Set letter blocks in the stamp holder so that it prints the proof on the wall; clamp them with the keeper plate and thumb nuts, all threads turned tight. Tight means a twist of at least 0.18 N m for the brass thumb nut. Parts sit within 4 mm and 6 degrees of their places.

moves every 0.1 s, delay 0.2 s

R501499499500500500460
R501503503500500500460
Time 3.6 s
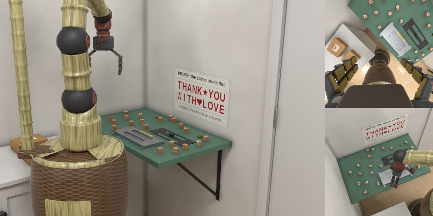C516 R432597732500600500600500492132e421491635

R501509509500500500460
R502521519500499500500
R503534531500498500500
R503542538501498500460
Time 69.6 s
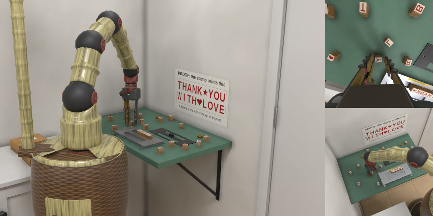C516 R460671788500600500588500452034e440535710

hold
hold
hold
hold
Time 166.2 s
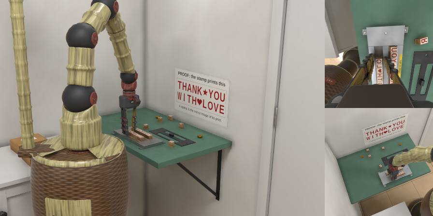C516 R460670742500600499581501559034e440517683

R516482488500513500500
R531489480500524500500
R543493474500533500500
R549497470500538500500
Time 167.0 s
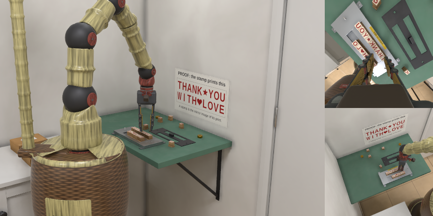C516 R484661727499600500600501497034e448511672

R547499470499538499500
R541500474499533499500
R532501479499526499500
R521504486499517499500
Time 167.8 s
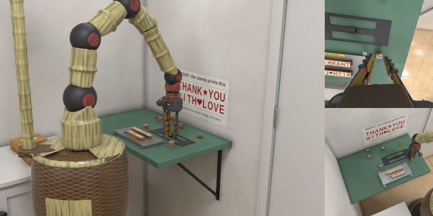C516 R512664710499600500571501429034e463514665

R499502499
hold
hold
hold
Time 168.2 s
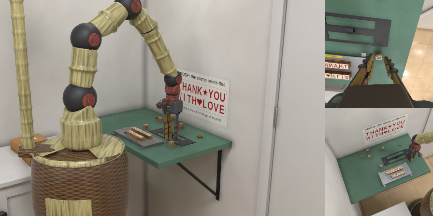C516 R512666710499600500571500429034e464516666

hold
hold
R497498499
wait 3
R500505499
R500511499
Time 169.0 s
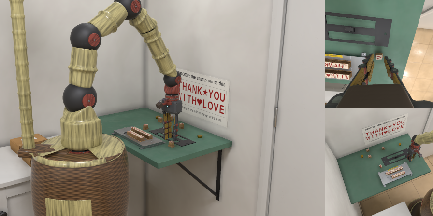C516 R511666710499600500571500429034e464515666

R499513499
R499509500
hold
hold
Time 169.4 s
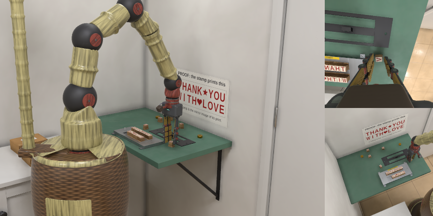C516 R512671710499600500571500429034e466518668

R498498498
hold
hold
hold
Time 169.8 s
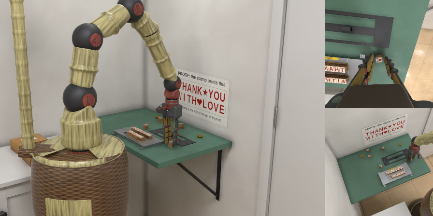C516 R511672710499600500571500429034e466518669

R500498499500500500476
hold
R499498499
hold
hold
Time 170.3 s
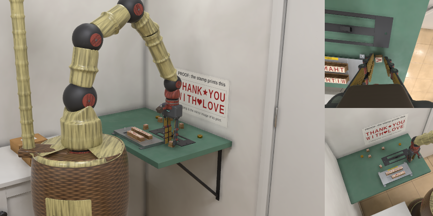C516 R512672710499600500571500429032e466518668

hold
hold
hold
hold
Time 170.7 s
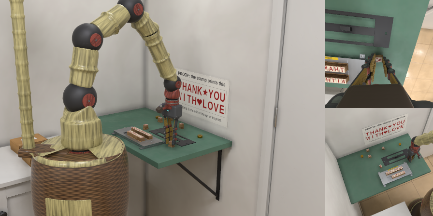C516 R511672710499600500571500429022e466518668

hold
R499485500
R498471501500501499500
R492466505500507499500
R481473510500516500500
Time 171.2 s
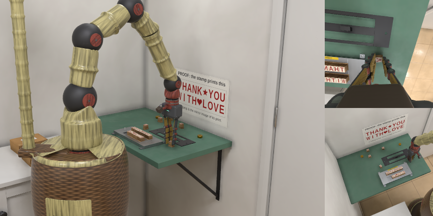C516 R511670710499600500571500429021e465518668

R467482521500529501500
R454490530500540501500
R447496534500546500500
R446498533500547500500
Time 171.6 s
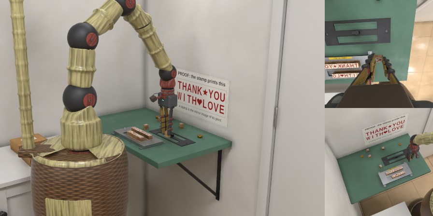C516 R504659714500600500553500415021e457511665

R447498533501547501500
R447498533501547501500
R447499533501547501500
R448499532501546500500
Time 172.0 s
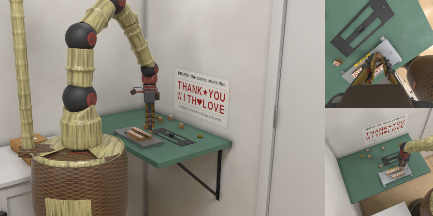C516 R483659729501600499490499400021e447510671

R455500528501540501500
R465500522501532501500
R478502514501521501500
R488504507501512501500
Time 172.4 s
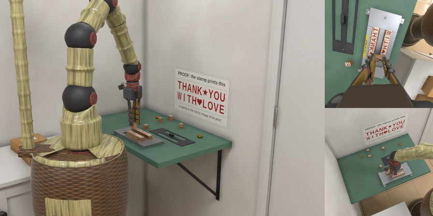C516 R463659742501600499434500425021e439511678

R495505502501505501500
R499504500
R500502500
hold
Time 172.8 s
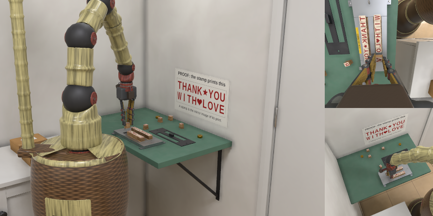C516 R456661747500600500419500441021e436513681

R500499499
hold
hold
hold
hold
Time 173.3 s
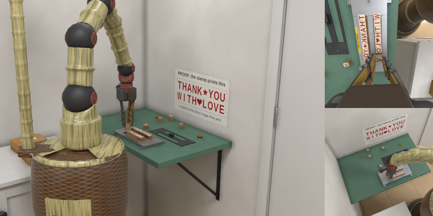C516 R456661747500600500419500441021e436513681

R502499499
hold
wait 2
R500505499
R500511498
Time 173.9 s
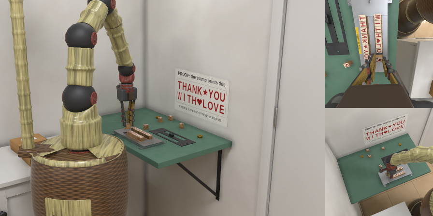C516 R457662747500600500419500441021e437514681

R501514497
R501512497
R501509497
R500506498
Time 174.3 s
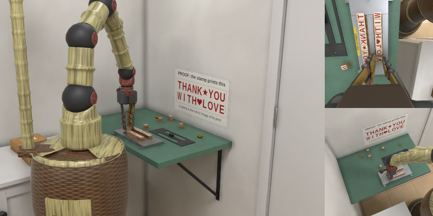C516 R457666747500600500419500441021e438516683

R500504498
R500503499
hold
R500499499
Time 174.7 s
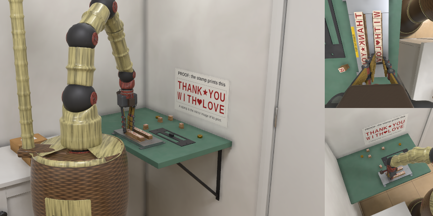C516 R457669746500600500419500441021e438517685

hold
hold
R500499499500500500513
hold
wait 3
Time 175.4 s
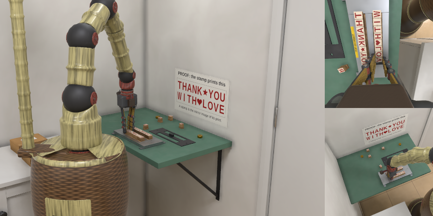C516 R457670746500600500419500441022e438518685

hold
hold
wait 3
R500489499
R502480500
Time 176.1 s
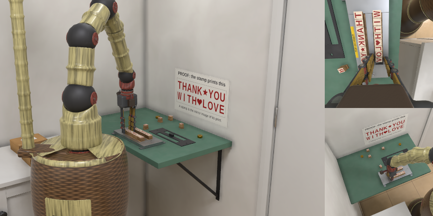C516 R457670746500600500419500441034e438518685

R509476503500496500500
R518481507500490500500
R534489517500481500500
R548495523500474500500
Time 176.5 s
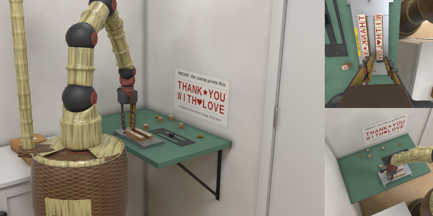C516 R458664746500600500421500439034e438515682

R556498526500470500500
R557498526500469500500
R555498525500469499500
R554498525501469499500
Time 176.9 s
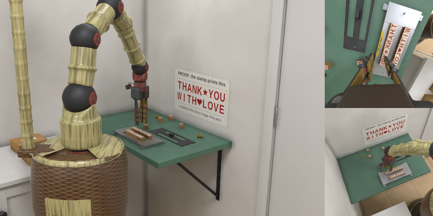C516 R476661755499600500445500417034e446518687

R554499525501469499500
R555499526501469499500
R555499526501469499500
R553498526501470499500
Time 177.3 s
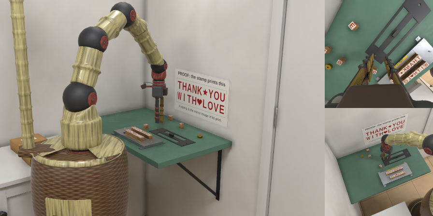C516 R496661764499600500480500402034e458527694

R545499521501474499500
R535500516501480499500
R521504510501487499500
R512507505501492499500
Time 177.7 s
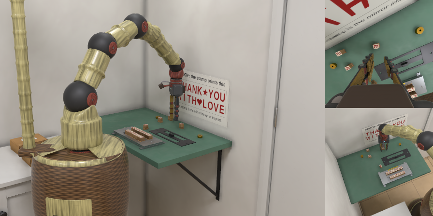C516 R521661776499600500527500404034e470539701

R504508502
R500507500
R498504499
hold
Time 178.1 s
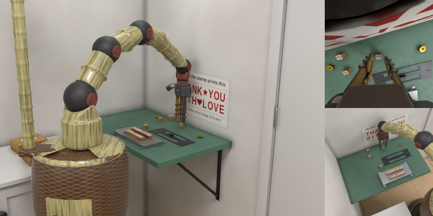C516 R528665779499600500540500408034e474545703

R499499499
hold
hold
hold
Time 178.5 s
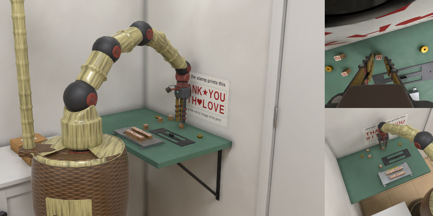C516 R528666779500600500540500408034e474546704

hold
R498497500
hold
R498497499
hold
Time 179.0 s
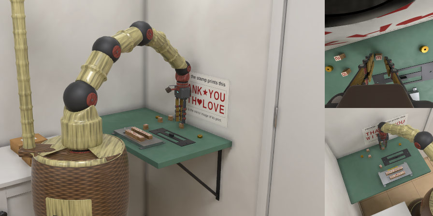C516 R527666779500600500540500408034e474546704

hold
R499504499
R499510499500499500500
R499513499
R499509499
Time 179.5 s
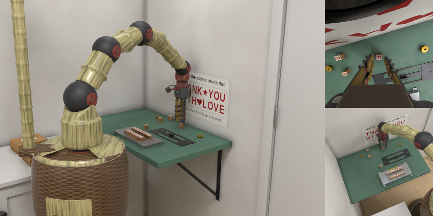C516 R527667779500600500540500408034e474546704

R499504498
hold
hold
hold
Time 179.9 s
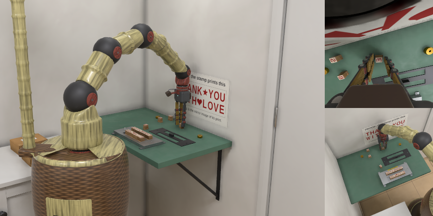C516 R527671779500600500540500409034e475549705

R499498500500500500476
hold
hold
hold
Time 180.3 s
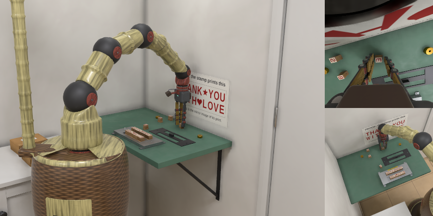C516 R527671779500600500540500409034e475549705

hold
hold
hold
hold
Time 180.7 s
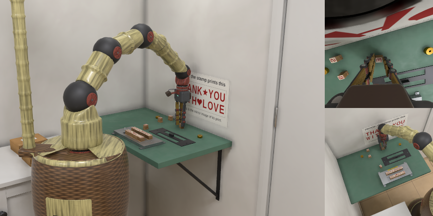C516 R527671779500600500540500409028e475549705

hold
hold
hold
hold
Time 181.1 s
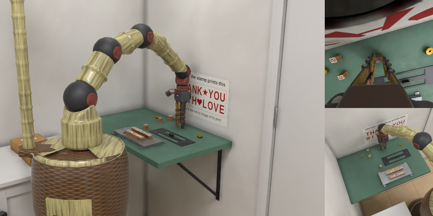C516 R527671779500600500540500409021e475549705

R499485498
R497472498500501500500
R490465496500505499500
R479472491500510500500
R463482485500519500500
